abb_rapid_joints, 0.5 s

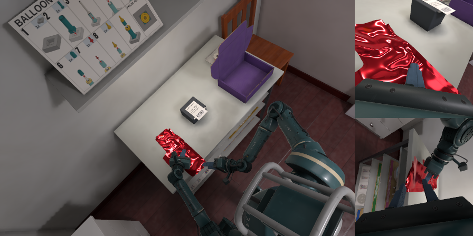R joints 64 39 -116 121 -21 -57 9, 410 -37 50, 73 48 -49, 42 25 87, 43. L joints 23 -5 -13 74 38 -59 130, 573 -15 16, 45 -66 -60, -83 -56 -1, 0. Torso joints 381. Base. Camera 162 118 1247, 43 -19 -88, -71 -67 -20
T_ROB_R: MoveAbsJ [63.8,38.7,-116.3,121.2,-21.3,-56.7,9.4], vmax, fine, tool0;
T_ROB_R: g_MoveTo 42.6;
T_ROB_L: MoveAbsJ [23.0,-5.4,-13.2,74.3,37.9,-59.2,130.3], vmax, fine, tool0;
T_ROB_L: g_MoveTo 0.0;
Set_torso [380.9];
Set_base [0.0,0.0,0.0];

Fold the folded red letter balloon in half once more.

T_ROB_R: MoveAbsJ [47.3,28.5,-113.5,107.9,-45.9,-65.6,26.0], vmax, fine, tool0;
T_ROB_R: g_MoveTo 69.3;
T_ROB_L: MoveAbsJ [23.1,-5.4,-13.3,73.8,37.7,-59.2,130.3], vmax, fine, tool0;
Set_base [0.1,0.0,0.0];
